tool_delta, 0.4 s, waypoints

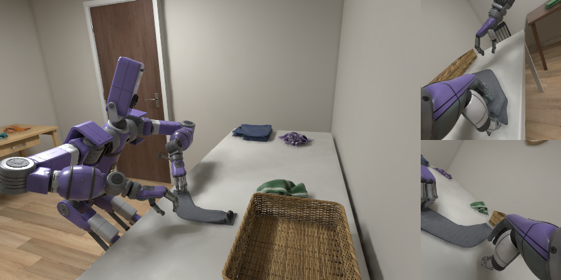R -188 540 859, 40 91 5, 90 -41 13, 36, tips 15 21 125, 21 72 125, 4 73 125, -13 73 121. L -183 594 1114, 4 99 -12, -28 13 95, 40, tips 15 -18 124, 21 -73 126, 4 -73 126, -12 -74 122. Base. Camera 1393, -1 30 95, 100 5 0

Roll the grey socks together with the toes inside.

R500500500500500500501t500500500r500500500 L499496502500500500486t500494500i500511500m500510500r500508500 B500500500
